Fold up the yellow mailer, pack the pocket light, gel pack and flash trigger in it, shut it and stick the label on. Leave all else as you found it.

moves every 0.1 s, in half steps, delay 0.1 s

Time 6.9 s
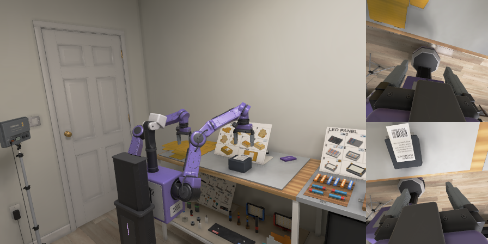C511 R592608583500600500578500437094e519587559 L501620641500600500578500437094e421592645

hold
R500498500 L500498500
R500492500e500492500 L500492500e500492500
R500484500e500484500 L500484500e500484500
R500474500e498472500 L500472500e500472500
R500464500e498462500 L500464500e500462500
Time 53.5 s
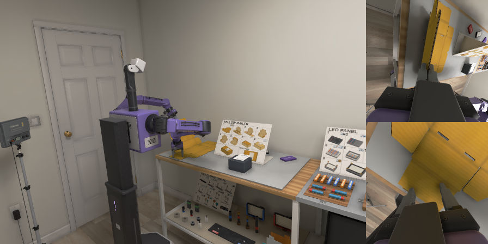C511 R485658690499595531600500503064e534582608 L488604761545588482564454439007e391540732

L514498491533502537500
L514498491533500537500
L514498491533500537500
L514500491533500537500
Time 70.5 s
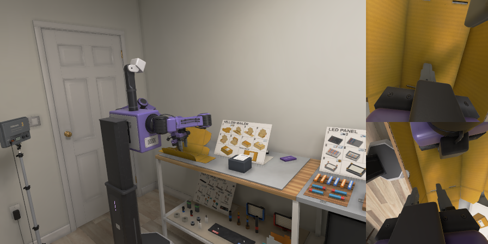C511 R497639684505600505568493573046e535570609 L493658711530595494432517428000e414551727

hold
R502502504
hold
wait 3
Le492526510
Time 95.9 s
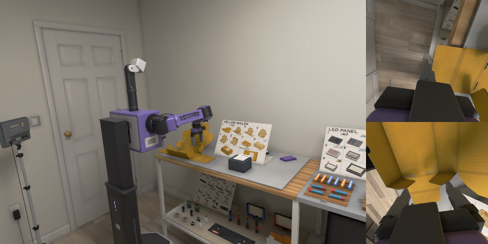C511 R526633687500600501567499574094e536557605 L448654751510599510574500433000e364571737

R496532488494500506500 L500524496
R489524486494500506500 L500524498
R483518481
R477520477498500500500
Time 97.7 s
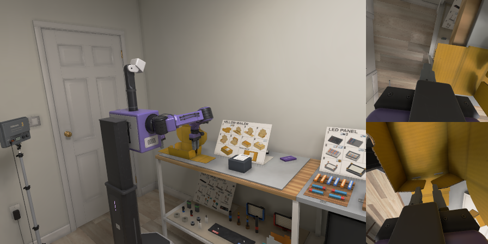C511 R522642681499600500568501574029e537560604 L447657751510599511574500433000e365572737

L502510506
L504514504
L506516500
L514512493
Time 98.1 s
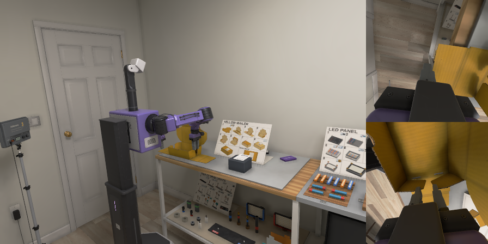C511 R522642681499600500568501574029e537560604 L448658751510599511574500433000e365572737

L520506487
L518488487
L514470491
L518446487
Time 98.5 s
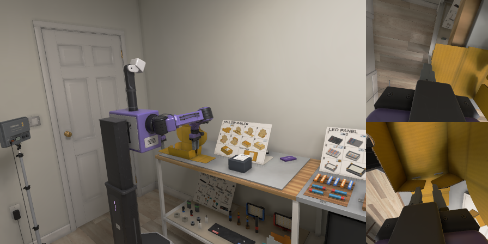C511 R522642682499600499568501574029e537560604 L449659750509599511574501433000e367572738

R502518498 L523428483
L533424475e508474502
L537432473e512480502
L520474487
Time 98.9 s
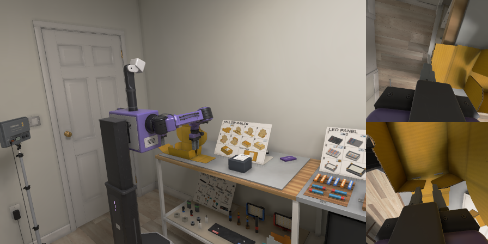C511 R522642682499600499568501574029e537560604 L451648747509599511574501433000e367568738

L496518508
R502518498 L475552527
Re502514498 L467566535
L475564527
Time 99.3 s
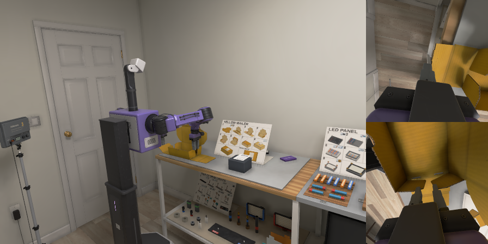C511 R522642681499600500568501574030e537560604 L451650748509599511574500433000e367568738

L485554517
L496538504
L504524500
L510508494
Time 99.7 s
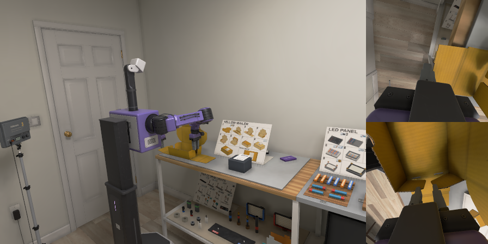C511 R522642681499600500568501573030e537561604 L448658751510599510574500433000e366571738

L516490489
L519468485e508492502
L521450483e506486502
L529440477e508484502
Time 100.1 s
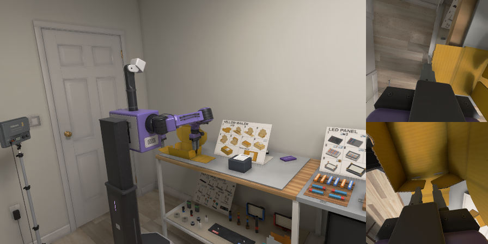C511 R522642681499600499568501574029e537561604 L450656749509599511574500433000e367571738

L539440468e518482503
L546458460e530486505
L554478456e542492504
L556494454
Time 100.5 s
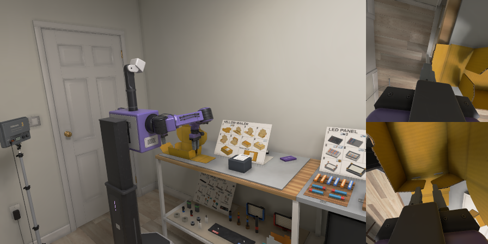C511 R522642681500600499568501574030e537561604 L454646745509599511574501433000e369568738

L558498452
L558476454
L560452450
L568440443e562474498
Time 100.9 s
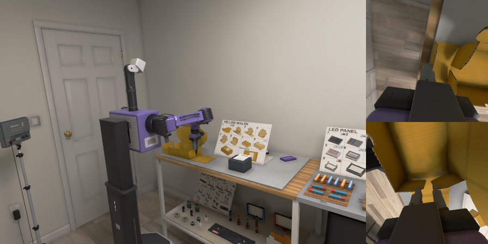C511 R522642681499600499568501574029e537561604 L463644737509599511574500433000e377567739

L574442437e568476495
L576458439502500498500
L570474447506500494518
L564494457510500490500
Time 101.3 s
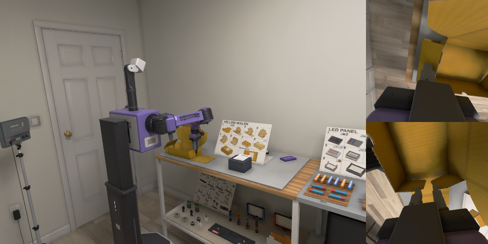C511 R522642681499600500568501574030e537561604 L473636728510599511574500433000e387563738

L555508470512500488540
L539514480510500490540
L524512491506500494514
hold
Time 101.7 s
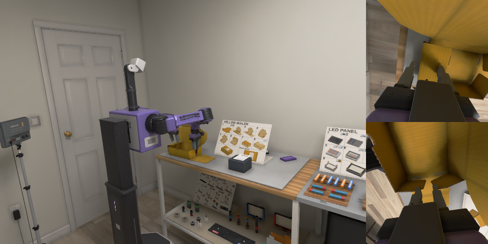C511 R522642681499600500568501574029e537561604 L481636723515597517574500433059e395561737

hold
hold
hold
R502524500484498513500 L510524504506500496500e504516500
R504530502473498523494 L518542505514500489509e508530500
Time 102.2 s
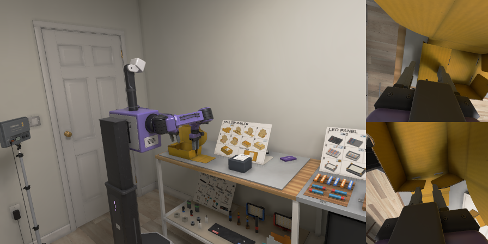C511 R522642681499600499568501574030e537561604 L482636722516597517574500433059e395562736

R504532502473498523500 L524554505518500487500e516534497
L524550507517500485491
L520546511517500485500
L517544517517500483479
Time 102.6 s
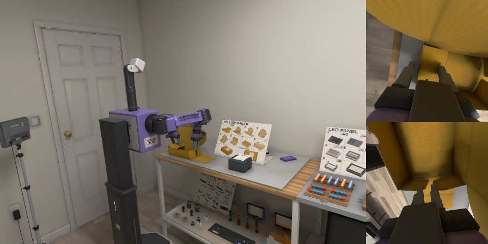C511 R522644681489599487566517573021e535563609 L484643722523594526574500433060e397566736

L511548524519500481500
R504522504500500500497 L507552526519500481489
L501554524
R504520504500500502503 L501552518508500494490
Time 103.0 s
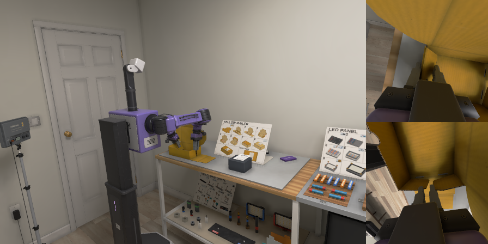C511 R522644681489598487566517573015e535564610 L485649725532588535574500433033e397569736

L499536516504500498490
R506520502 L498528512502500500490
L498524510500500502490
L502522506498500502491
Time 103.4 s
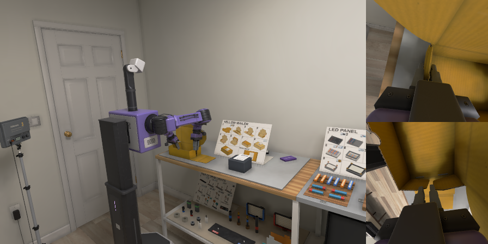C511 R522644681488599487566517573016e535564610 L484653727535586537574500433017e396572736

L504522506498500504492
L504522506498500504492
L504522504500500504493
L506520504500500502493
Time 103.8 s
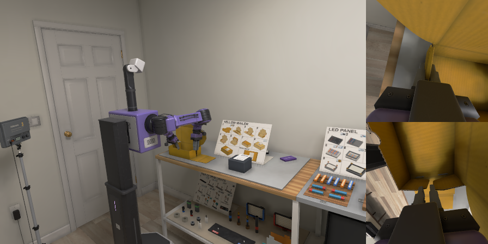C511 R522644681488599488566517573016e535564609 L484653727535586537574499433014e395572736

L506520504
R506520504 L506520504
hold
R506520506 L504520504
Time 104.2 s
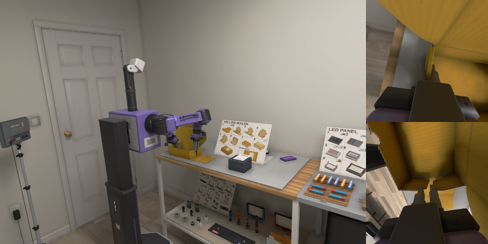C511 R522644681488598487566517573017e535564609 L484653727535586538574500433013e395572736

hold
L506520504498500502500
hold
hold
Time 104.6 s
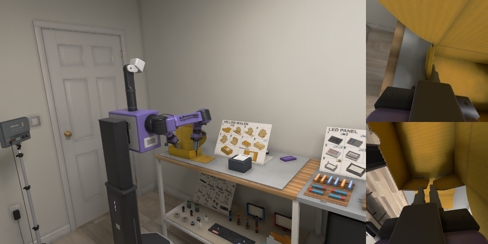C511 R522644681488598487566517573016e535564610 L484653727534586538574500433013e395572736

hold
L506524504498500502508
L506528504
L506534504e502520498
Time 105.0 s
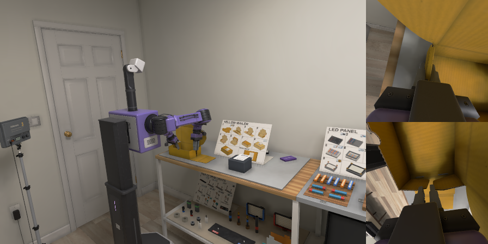C511 R522644681488598487566517573016e535564610 L484654727534586538574500433014e396572736

L506536504498500502508
L506538504
L506540504
L506540504
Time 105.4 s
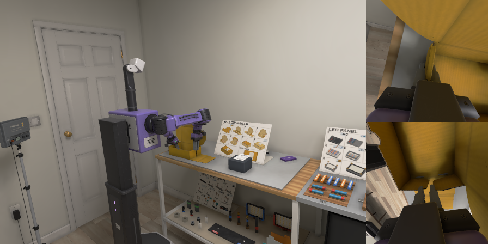C511 R522644681488598487566518573016e535564610 L484656727533587537575500433014e396573736

R506520506 L506540504
L506540506502502498508
L506538506
hold
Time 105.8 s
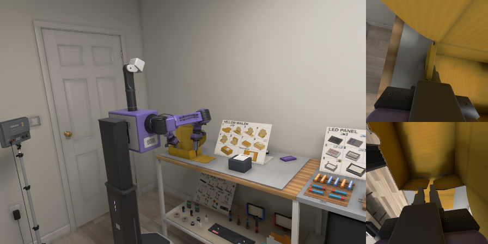C511 R522644681488598487566517573016e535564610 L484657727532587536575500433015e396574736

L508536506
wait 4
L508538506504500498510
L506540506504500498507
hold
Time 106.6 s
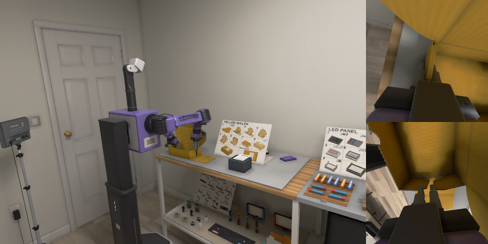C511 R521644681488598487566517573016e535564610 L484657727532588536574500433025e396574736

L506540508
hold
hold
hold
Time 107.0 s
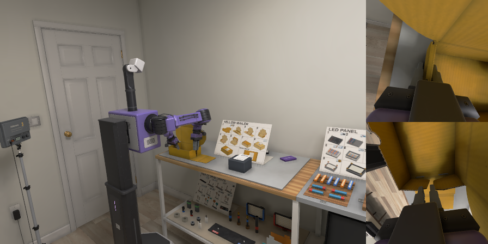C511 R521644681488598487566517573016e535564610 L484657727533588534574499432022e396574736

hold
L506516510
L504496510508498498478
L506492510
L506494510
hold
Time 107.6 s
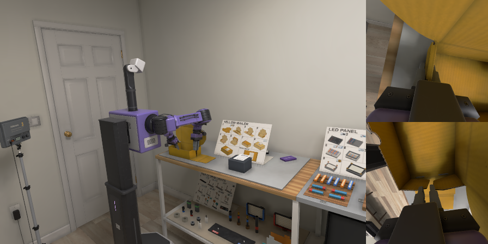C511 R522644681488598487566518573016e535564609 L483657727532588535574500433013e396573736

hold
L508496506506500494500
hold
L508498506
hold
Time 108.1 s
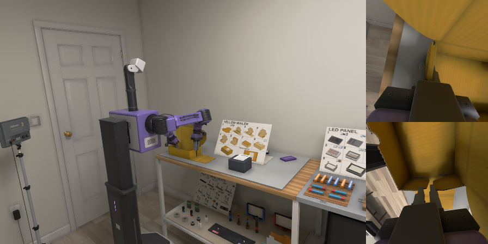C511 R522644681488598487566518573016e535564609 L484656727531588535574501433013e396572736

hold
L508502506506500494508
L508508506
L508514506
L506524504504500496508
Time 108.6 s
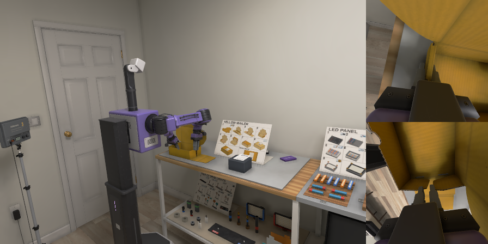C511 R522644681488598487566518573016e535564610 L484656727533587537574500433014e396572736

L504532504e500522498
L506536502500500500500
L506538502
L506538502
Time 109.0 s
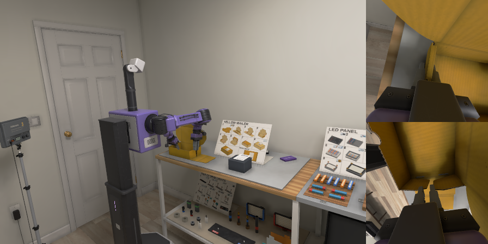C511 R522644681488598487566518573016e535564610 L484656727533587537574500433014e396574736

R506520504500500500500
hold
L506536504
hold
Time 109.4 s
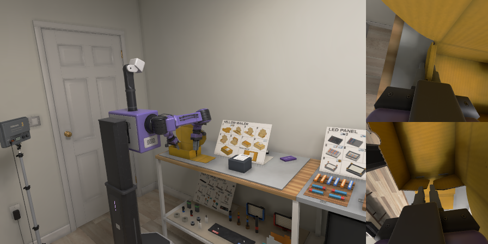C511 R522644681488599487566517573016e535564610 L484657727533587536574500433014e396574736

hold
R506496504 L506528504502502498490
R504472506500500500528 L506522504
R497452516512500492500 L506514504
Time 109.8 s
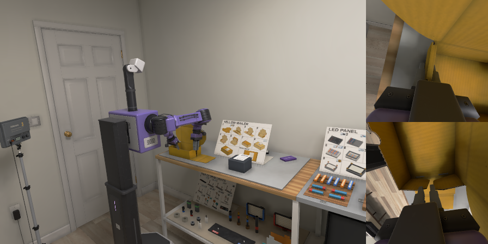C511 R522643681488598487566517573018e535564609 L484657727532587536574500433014e396574736

R489442528523500479540e505462478 L506506504
R479442535533500471500 L506506504502502496500
R473438537537500467500 L502504506
R470426541535500469500
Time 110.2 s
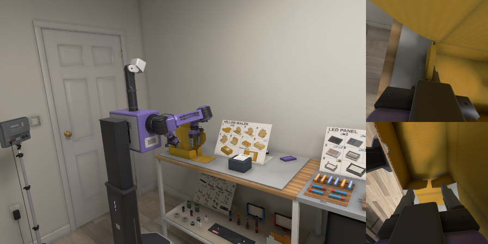C511 R520635685499600499567502574070e535558606 L484657727533588535574500432013e396573736

R470414549531500473500
R487418565523500479500e485460517 L502506504
R509434576517500485500
R531466575512500492500
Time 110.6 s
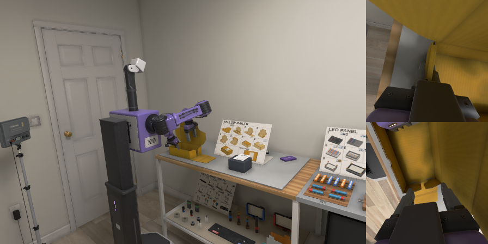C511 R516622692514598515566479572070e534550606 L484657727533587536574500433013e396573736

R541490566508500494500
R534504545
R519504521 L502506502504500498500
R499502486500500500500
